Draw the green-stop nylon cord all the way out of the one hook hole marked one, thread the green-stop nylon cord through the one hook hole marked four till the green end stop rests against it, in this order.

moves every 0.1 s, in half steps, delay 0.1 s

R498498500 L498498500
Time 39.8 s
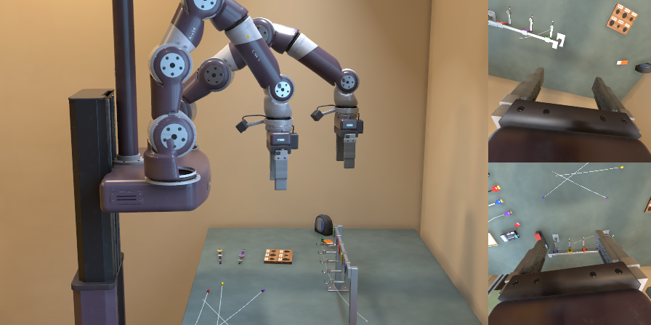C512 R522597657501600500491500600094e476487647 L570599727500600500492500600094e509509732

R500502508 L494502502500500498500
R506506518500500498492 L488510506500502494491
R517516540500500496500 L478522516500506486500
R527526562500500494493 L466534524500508480491
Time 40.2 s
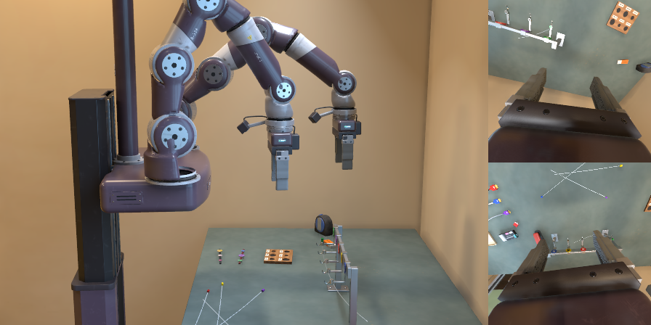C512 R525600663502600499492501600079e479488649 L567602729507600500495501600076e507506733

R535534580500500492500 L456544531500510474500
R541540589500500492491 L452548535502512470491
R543546593502500490500 L451550537504514466500
R545550593502500490490 L452548535506514466491
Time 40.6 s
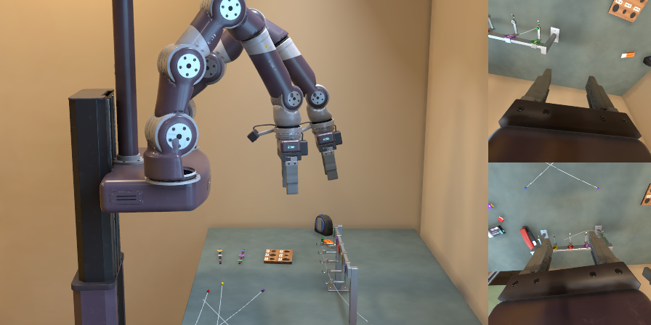C512 R532607679507600498492502600070e491494660 L559612735526597499503500600067e502502736

R545554589504500488500 L454546533510512468500
R545558585504500488488 L456544533512512468492
R547564579506500486500 L458542533508512466500
R547570575506500484487 L460538529502512466493
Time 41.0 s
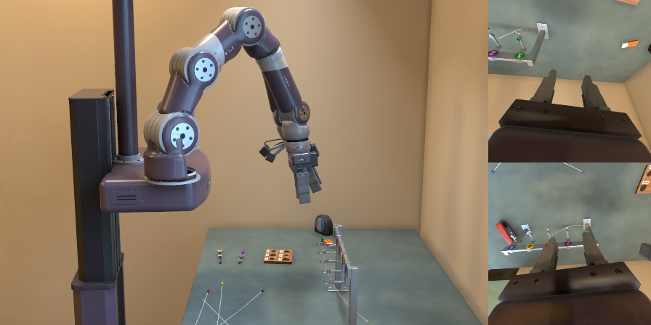C512 R542620696514599500492502600048e501506674 L550622742548588501511493599050e503505740

R543576563504500484500 L462536523496512468500
R539578549504500484495 L464534521490514468491
R530566532504500486500 L464534519488516472500
R520546516504500488500 L462534517488516478496
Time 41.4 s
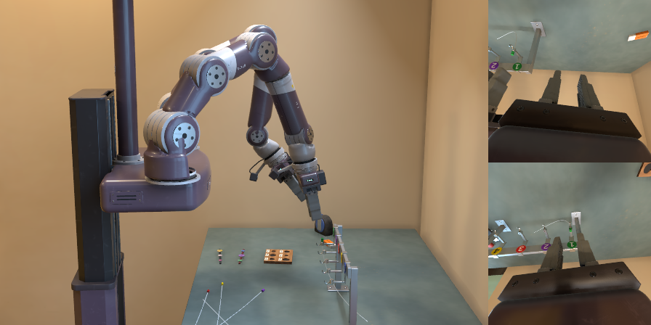C512 R551637708524597501493501600030e507521683 L542630748566574489521496598030e510517754

R510524504 L466528512488514484500
L474520508490512490500
L484512504
hold
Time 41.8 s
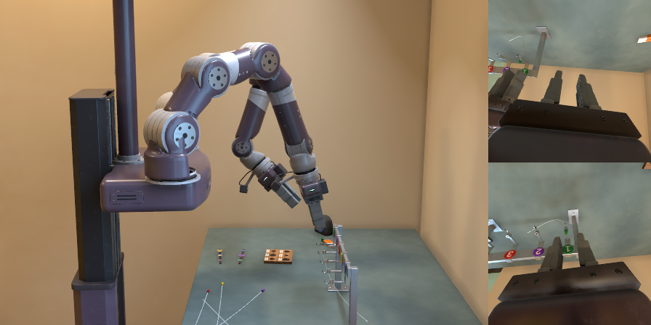C512 R552639708526596502493500600030e508524684 L537635750569569480527500596030e510527768

hold
hold
hold
hold
hold
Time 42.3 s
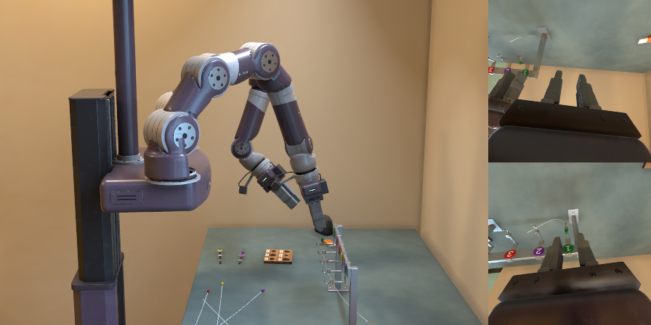C512 R552639708526596502493500600030e508524684 L538635750569570480527500596030e510527768

R496498496 L496496498
hold
L496496496
hold
hold
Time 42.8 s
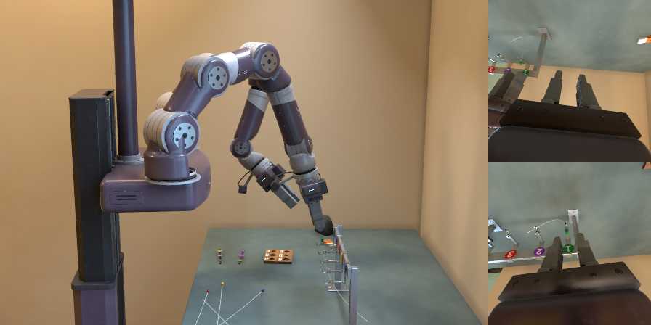C512 R552639708526596502493500600030e508524684 L537634750569570480527500596030e510527768

R500502498
R502510496500500500495
R504520494
R506528494500498500496
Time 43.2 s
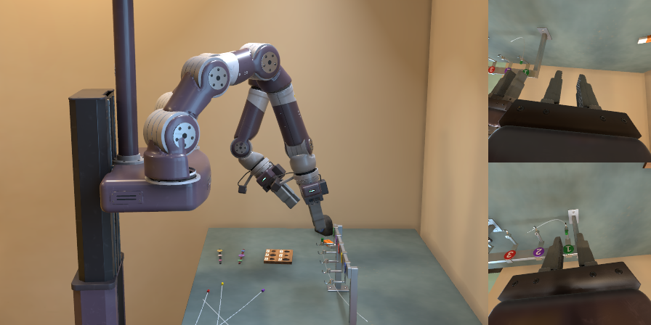C512 R553641707526596502493500600025e509526684 L537634750569570480527500596030e510527768

R508530494
R506530494
R506522496
R504514496500500498500
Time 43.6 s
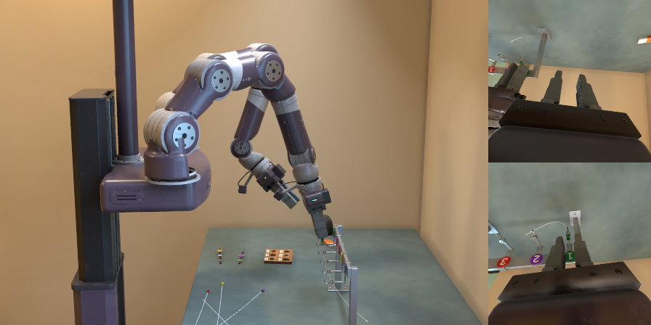C512 R554647707526597502492500600021e511531685 L537634750569570480527500596030e510527768

R502506496
R498500496500500500497
R498496498500500500497
R498498498
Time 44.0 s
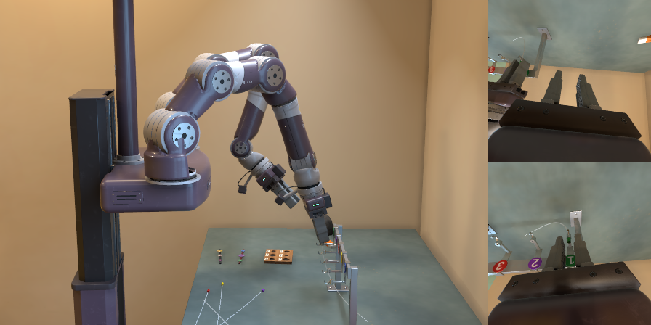C512 R555649706526596502492500600018e511532685 L537634750569570480527500596030e510527768

hold
R498498498500500500482
hold
hold
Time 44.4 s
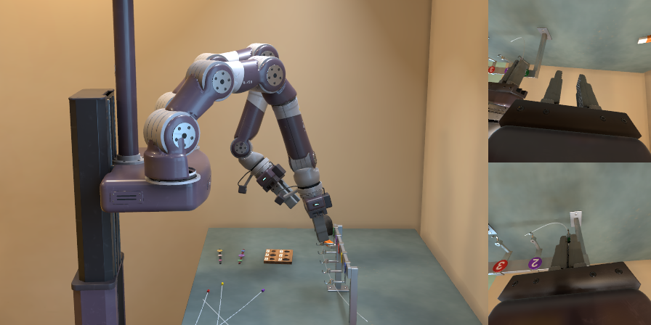C512 R555649706526596502492501600006e511532685 L537634750569570480527500596030e510527768

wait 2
R498490498
R498478496
R498458496
R498440494 L498498498
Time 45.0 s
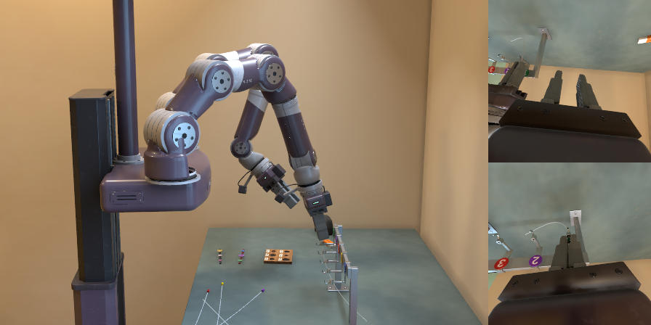C512 R555644706527596502492500600006e510528684 L537634750569570480527500596030e510527768

R500422492
R502412488500500500500 L498498496
R504406486 L500498488500504500500
R504404486 L500498478500508500500
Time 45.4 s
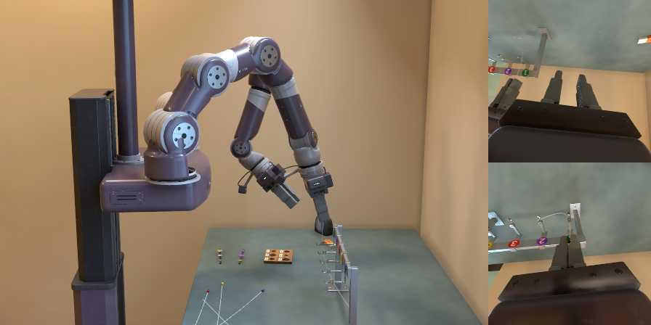C512 R556627705527596502491500600006e506515679 L537634749569570480528500596030e510527768

R504404486500500502500 L503496460500516500500
R504404484 L505496442500524500500
R506404484 L505496426500530500500
R504404486 L505494416500532500500
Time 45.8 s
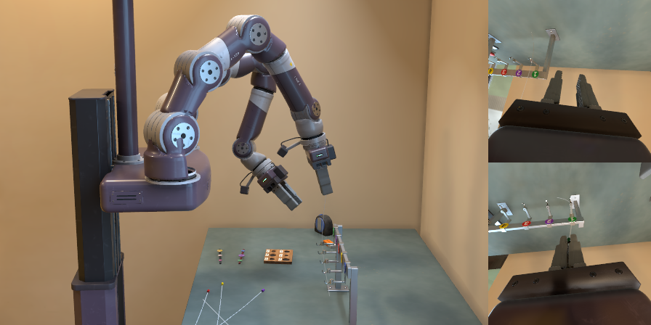C512 R557609702527596503491500600006e499503672 L538634740566570471540500592030e513527761

R502402490 L507496416500534500500
R502404494 L509498420500534500497
R500414496 L515504426500528500500
R498428500 L521510432500520500500
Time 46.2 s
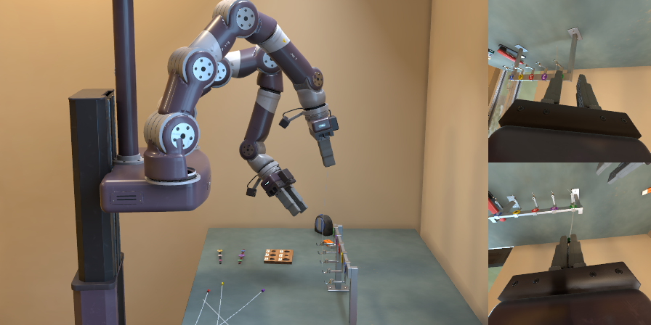C512 R558588700527596502492500600006e492496666 L541634721556570456562500578027e516526749

R498450500 L529518444498512500500
R498468500 L531524458
R498486500 L526520474
L516512484
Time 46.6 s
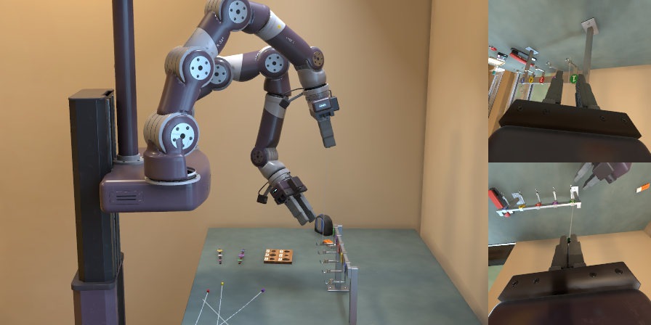C512 R558580701527596502492500600006e490494665 L547638712553570452566500575027e520530740

L506504494
hold
hold
R498498498
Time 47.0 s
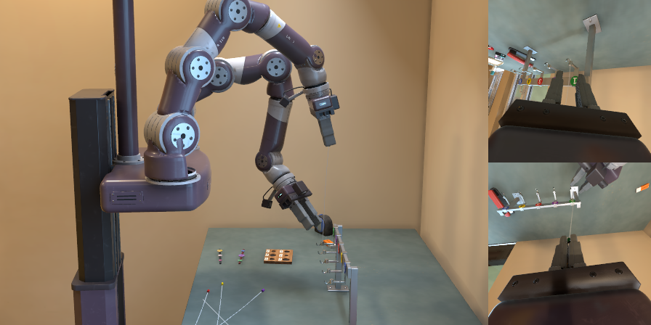C512 R558580701527596502492500600006e490494665 L548640711554570452566501575027e520531739

L500500498502500500496
L504504492
L510508488500498498494
L518512482
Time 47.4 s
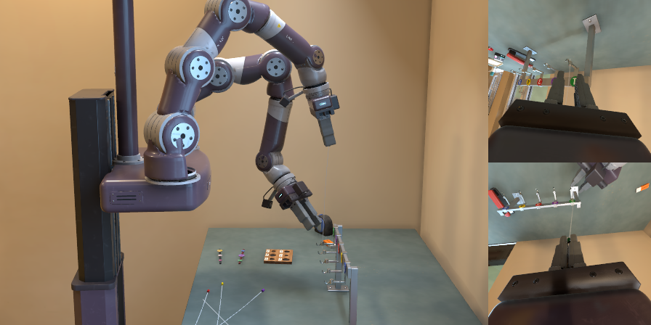C512 R558580701527596502492500600006e490494665 L549640710554570453566500575018e521532737

L524516478
L522514480
L514510486
L506504492
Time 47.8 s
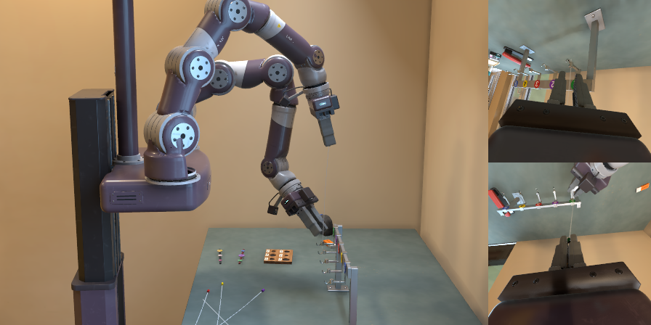C512 R558580701527596502492500600006e490494665 L554644706554569453565500576018e522535734

L500500498502500500497
L498498500
hold
hold
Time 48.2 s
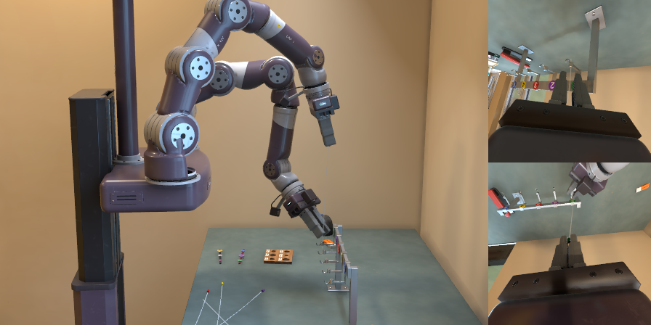C512 R558580701527596502492500600006e490494665 L554644706554570454565499576015e522535733

L498498498500500500485
hold
hold
hold
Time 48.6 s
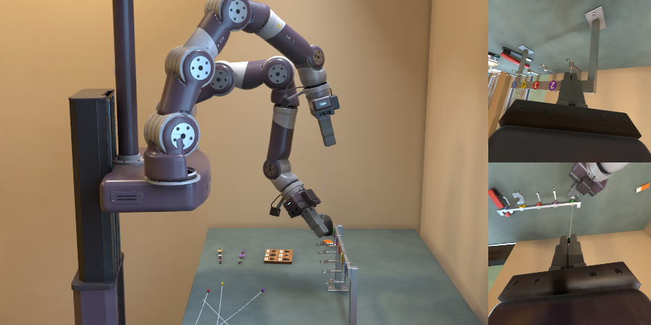C512 R558580701527596502492500600006e490494665 L554644706554570453565499576000e522535733

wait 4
R498490500 L498490500
R498480498 L498478500
R496468498 L498464498
R496462492 L498458492
R498468472 L498466472
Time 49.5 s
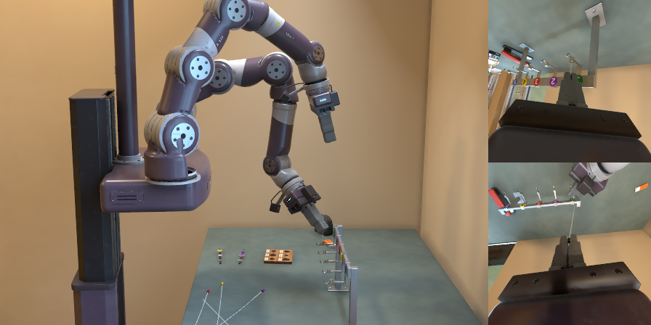C512 R558575700527596502492500600006e488492664 L554638705554570454565499576000e520529733

R499480448 L499480448
R499492426 L499492424
R499498410 L499496410
R499500404 L499498404
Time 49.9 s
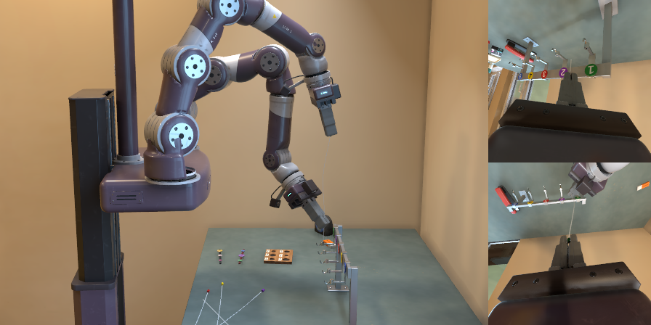C512 R558572689527596503492500600006e484489657 L554636694554570454565499576000e516527720

R497500404 L499498406
R497500406 L497498406
R497500408 L497498408
R499500408498500500500 L497498408
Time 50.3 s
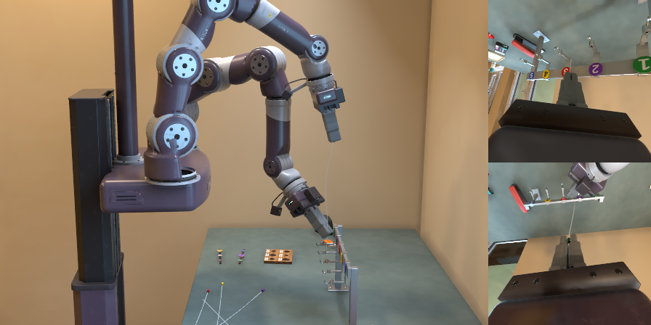C512 R557573666527596503492500600006e481487649 L554636671554570454565499576000e511528704

R499500410 L499498412
R499502424 L497500424
R499504442 L497504442
R498510468 L498510468
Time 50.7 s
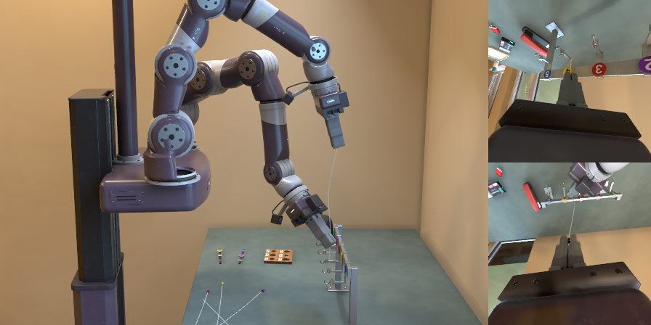C512 R557573651527596503491500600006e479487645 L554636656554570454565499576000e506530694

R498516488 L498514490
R498512500 L498510502
hold
hold
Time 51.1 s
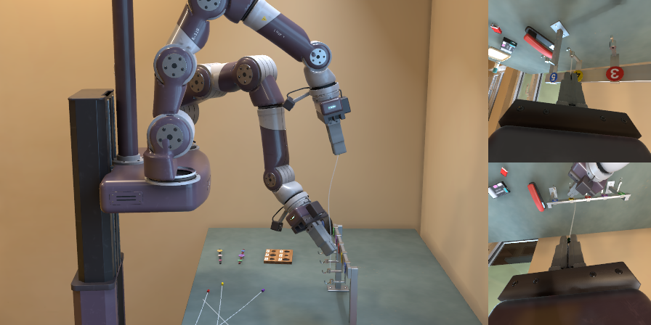C512 R558576648527596502492500600006e480487644 L554639653554570454565500576000e507532693

L496498500
hold
hold
hold
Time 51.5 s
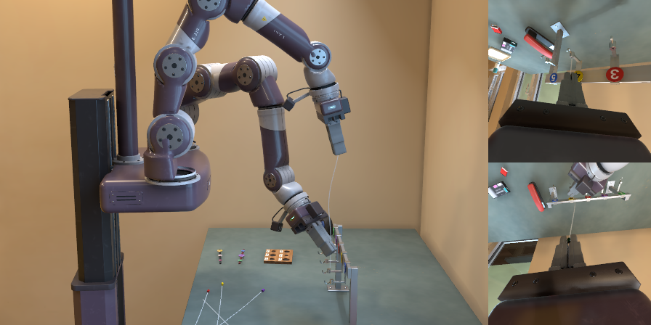C512 R557576648527596502492500600006e480487644 L554639653554570453565499576000e507532692

hold
R498498504 L498496504
R496498506 L498496504
L498498504
hold
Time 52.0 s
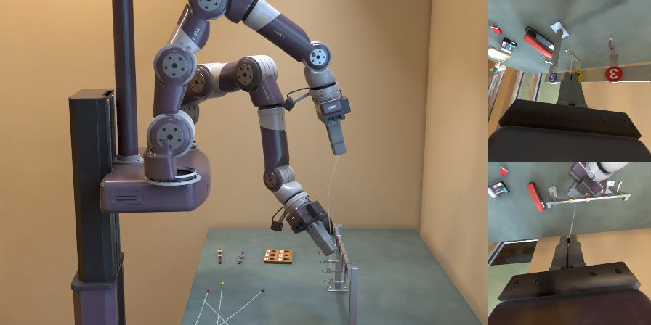C512 R557576648527596502492500600006e480487645 L554639653554570453565500576000e507532693

R498498502
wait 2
R494498500 L494498500
R492500500
R494502500 L494502500
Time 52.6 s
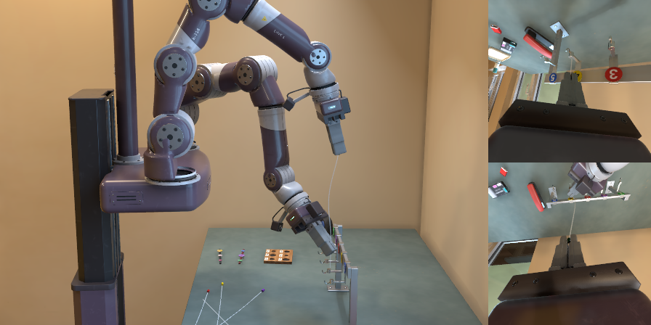C512 R557576648527596502492500600006e480487644 L553639653554570453565500576000e506532693

R496504502 L496504500
R498506502 L498506502
R498508502 L500508502
R498508502 L498510502
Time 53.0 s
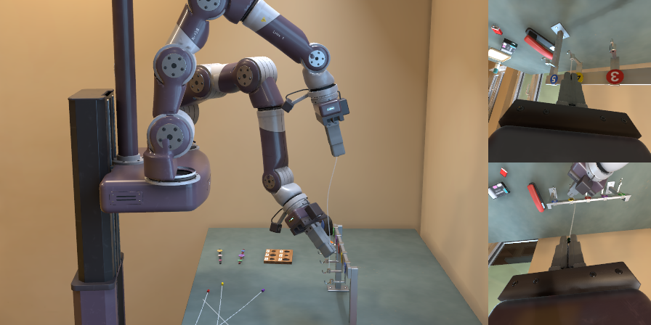C512 R557577648527596502492500600006e481487645 L553640653554570453565500576000e507534692

R498508502 L498510502
R498508502 L498508502
R498510502 L500508502
R498510502 L498510502
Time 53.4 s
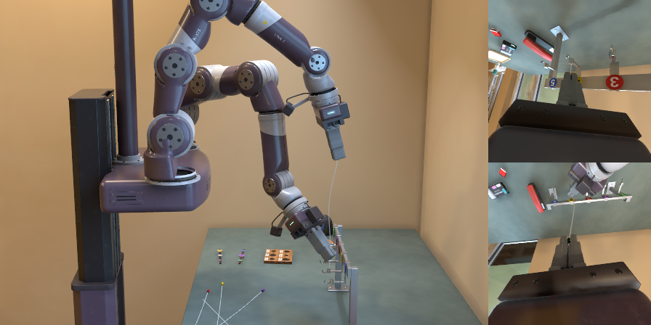C512 R557580648527596502492500600006e482488645 L554643653554570453565499576000e507536692

R498508502 L498510502
R498508502 L498510502
R498506502 L500506500
hold
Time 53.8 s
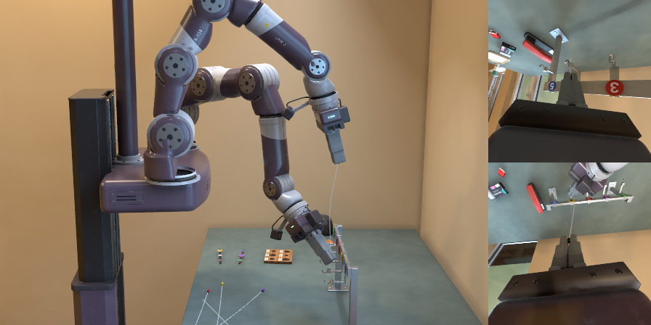C512 R557582648527596502492500600006e483488645 L554645653554570453565500576000e508538691

L498498502
hold
hold
L498498500500500500522
hold
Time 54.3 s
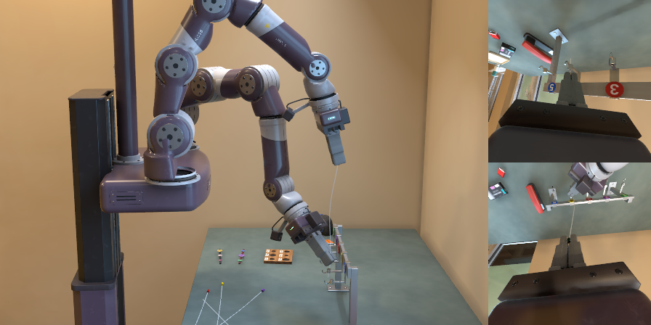C512 R557582648527596502492500600006e483488645 L554645653554570453565500576003e508538691

L498500502
hold
hold
L492496506
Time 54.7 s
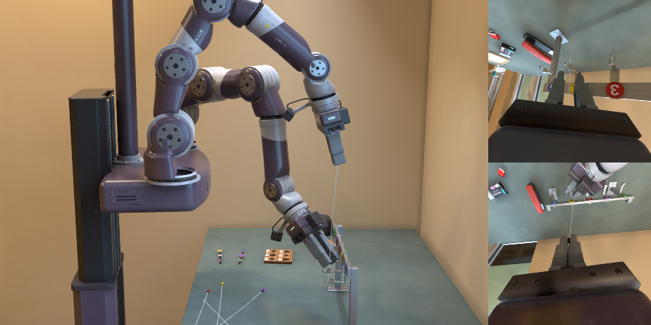C512 R557582648527596502492500600006e483488645 L554645653554570453565500576022e508538691

L486492512500500500504
R498502502500498500500 L472486524
R498510502500494500500 L455482539500500500506
R500522504500488500500 L447476555500498500500
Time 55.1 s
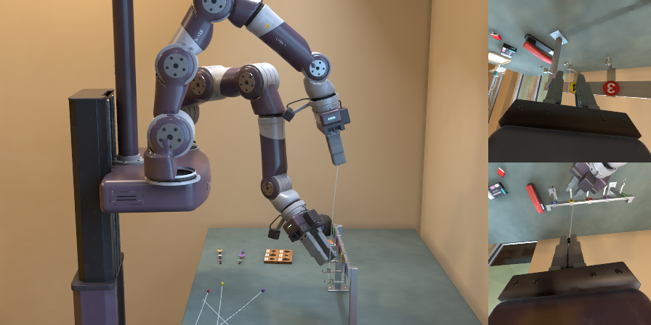C512 R557583648526596502490500599006e484489645 L548643658554570454565499576031e507535693

R500534504502482500500 L449472573502494502503
R502546506502476498500e516508496 L463468587502488504500e504458532
R502558508500472498500 L481466594504480508503
R502562510500468500500 L495466598506476510500
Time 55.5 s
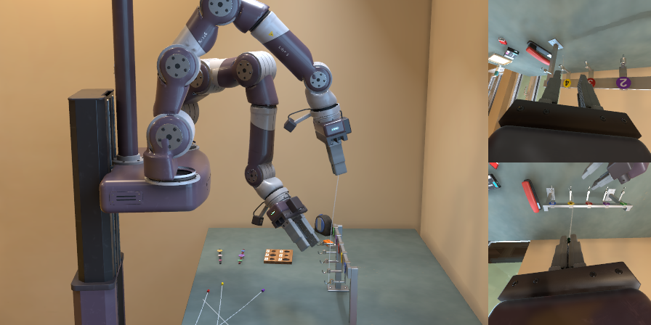C512 R558593649526596507474500596006e490492644 L541637674556572459559500581037e507526699

R500564512500468500500 L501468600508476510500
R496562512500468498500 L501468596506476510500
R492562512500468498500 L501470586506478510503
R492560512500470498500 L501476568504482506500
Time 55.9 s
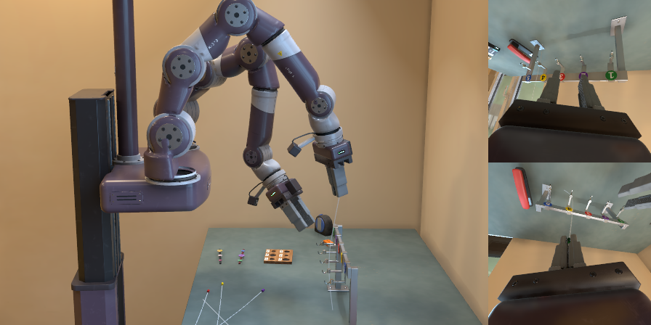C512 R558605651523596512454500589006e499498644 L541631692556577470547500588040e507516711

R492562512500472498500e546530499 L501484546504488504500e496486520
R490562510500476498500 L500492524e498490514
R488564508502484500500
R488562506502492500500
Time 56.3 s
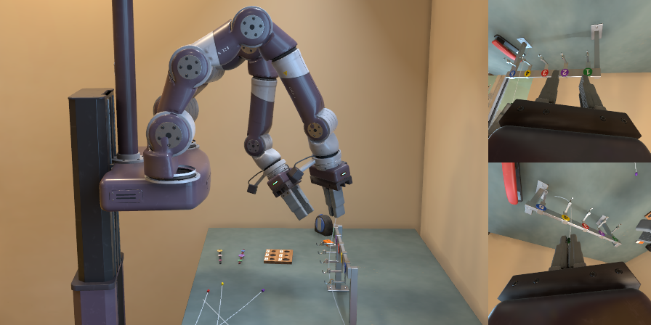C512 R557621653520596517438499578006e507506644 L542629700555580476541500591040e506514715

R488560506
R488562506 L496498502
R490562506
R492558504
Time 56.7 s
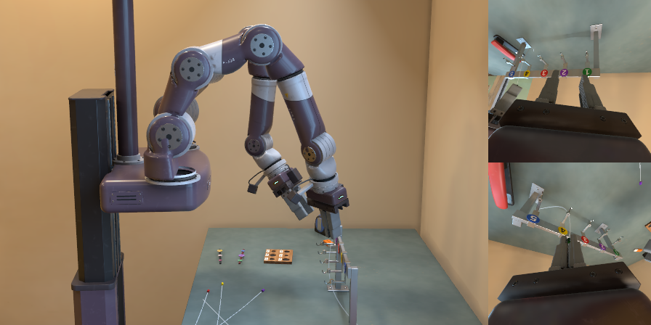C512 R555634654520596517437499577006e511516644 L542628700556579476541499591040e506514715

R492550504
R494538504
R496524502
R496510502
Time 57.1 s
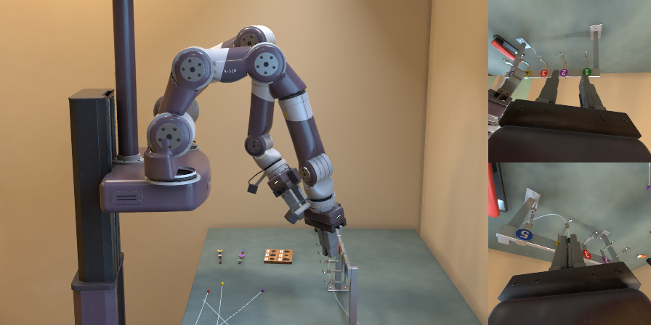C512 R554643655520596517437499577006e512524644 L542628700556580476541499591040e506514715

R498502502
hold
R498498500
R498498500
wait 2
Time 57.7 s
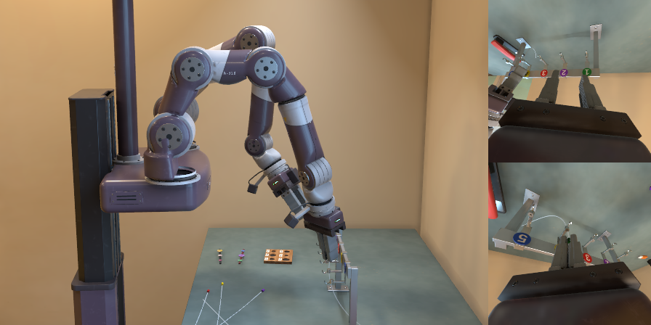C512 R554644655520596517437499577006e512525644 L542628700556580476541499591040e506514715

L498498500
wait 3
R496500500
R496504498
R496508496
R496510496
R496510496
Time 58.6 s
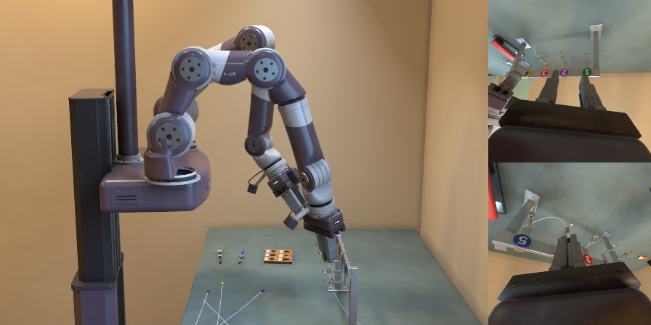C512 R553645654520596517437499577006e512527644 L542628700556579476541499591040e506514715

R496508498
R498508500
R498508502
R498508502
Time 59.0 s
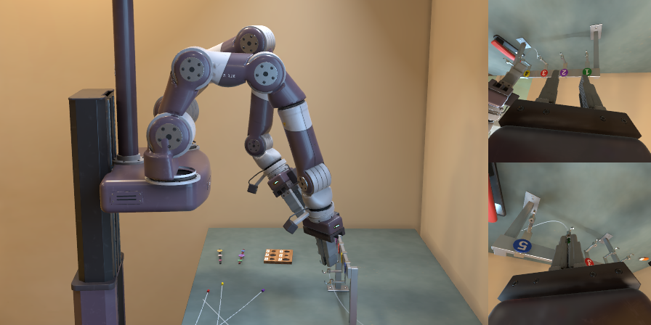C512 R553647653520596517437499577006e512529644 L542628700556580476541499591040e506514715

R498506500
R498504500
R498504500
hold
